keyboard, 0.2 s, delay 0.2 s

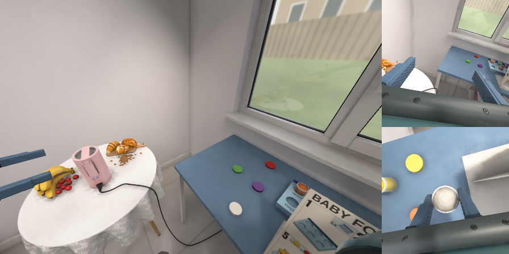R 647 500 44, 20 93 -31, -82 -1 -57, 47. L -388 253 233, 64 19 75, 76 1 -65, 110. Base. Camera 1387, 0 51 86, 100 0 0

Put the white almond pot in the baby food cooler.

R> a24 r3 w37 q5 x10
